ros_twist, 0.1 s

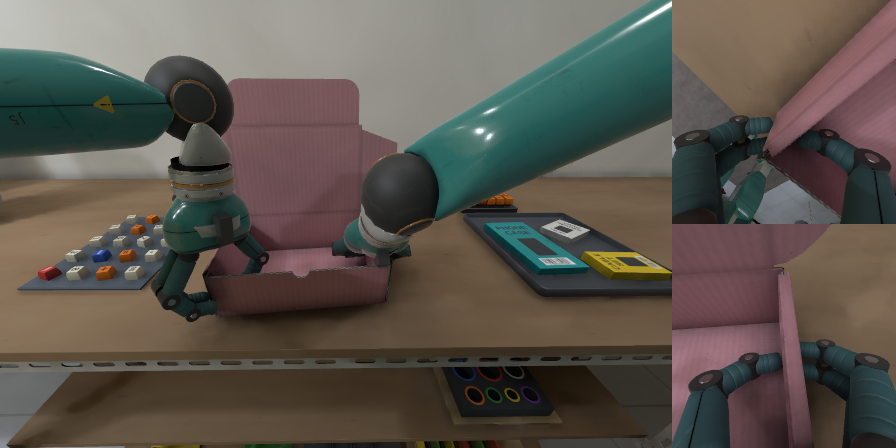R 573 -53 19, 68 2 -73, 7 -100 4, 9, tips 0 -11 128, 12 15 129, -12 16 129. L 442 149 31, -7 6 -100, 73 -68 -9, 21, tips 0 20 129, 12 -18 130, -12 -19 130. Base. Head 0 28. Camera 198 1 275, 88 0 -47, 0 -100 0

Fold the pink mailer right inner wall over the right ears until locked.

right_twist: {linear: {x: 0.000, y: 0.000, z: 0.000}, angular: {x: 0.00, y: 0.00, z: 0.00}}
right_gripper: {position: 0.011}
right_thumb: {thumb_x: 0.000, thumb_y: -0.016, thumb_z: 0.013}
right_index: {index_x: 0.000, index_y: 0.027, index_z: 0.019}
right_middle: {middle_x: 0.000, middle_y: 0.029, middle_z: 0.026}
left_twist: {linear: {x: 0.000, y: 0.000, z: 0.000}, angular: {x: 0.00, y: 0.00, z: 0.00}}
left_gripper: {position: 0.020}
left_thumb: {thumb_x: 0.000, thumb_y: 0.000, thumb_z: 0.000}
left_index: {index_x: 0.000, index_y: 0.000, index_z: 0.000}
left_middle: {middle_x: 0.000, middle_y: 0.000, middle_z: 0.000}
cmd_vel: {linear: {x: 0.000, y: 0.000}, angular: {z: 0.00}}
head: {pan: 0.00, tilt: 0.00}
